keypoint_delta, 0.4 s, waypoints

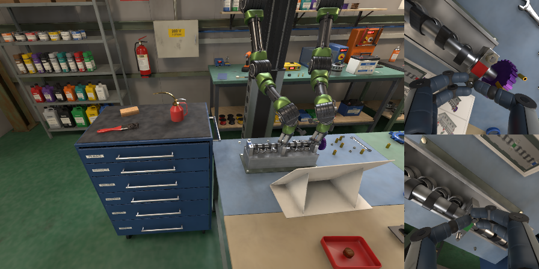R 450 650 862, 0 100 1, -72 0 -69, 2, tips 0 -9 126, 12 7 128, -12 13 131. L 635 651 871, -1 100 0, 81 1 58, 5, tips 0 12 126, 12 -13 130, -12 -7 127. Base. Camera 802, -1 56 83, 100 2 0

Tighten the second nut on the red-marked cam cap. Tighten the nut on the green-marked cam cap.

R498501500502500488500500510t500507497i500497499m500491495 L500501499501499489501499513t500493498i500509496m500503499 B500500500
